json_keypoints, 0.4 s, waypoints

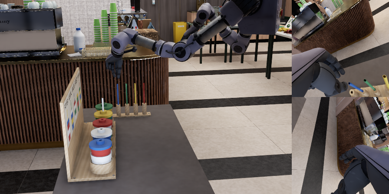R 420 -300 335, -12 -29 -95, 99 -8 -10, 96, tips 15 -12 123, 26 105 124, 5 106 125, -16 106 122, -40 102 103. L 689 176 238, 0 0 -100, -76 65 0, 18, tips 15 -31 125, 22 -64 126, 5 -63 125, -11 -40 66, -27 -38 59. Base. Camera -201 1726 670, 40 -86 -30, -91 -42 -2
{"right": {"points": [435.3, -265.3, 448.8, 362.8, -294.6, 340.9, 477.8, -304.5, 328.7], "thumb": [15.0, -12.0, 123.1], "index": [25.9, 105.4, 124.4], "middle": [5.0, 106.3, 125.3], "ring": [-16.1, 106.2, 121.7], "little": [-39.7, 102.0, 103.2]}, "left": {"points": [688.7, 175.7, 357.6, 674.7, 188.2, 237.5, 703.6, 163.5, 237.6], "thumb": [14.7, -30.5, 124.5], "index": [21.9, -63.7, 125.6], "middle": [5.0, -63.3, 125.0], "ring": [-11.3, -40.1, 65.8], "little": [-27.0, -37.5, 59.1]}, "base": [0.0, 0.0, 0.000]}

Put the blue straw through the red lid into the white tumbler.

{"right": {"points": [435.5, -265.1, 449.2, 363.1, -294.4, 341.2, 478.0, -304.3, 329.1]}, "left": {"points": [688.2, 176.9, 321.6, 676.5, 191.5, 201.5, 700.8, 162.6, 201.6], "thumb": [14.7, -31.6, 124.5], "index": [22.0, -62.2, 125.6], "middle": [5.0, -63.3, 125.1], "ring": [-11.3, -40.1, 65.7], "little": [-27.0, -37.5, 59.2]}, "base": [0.0, -0.1, 0.000]}
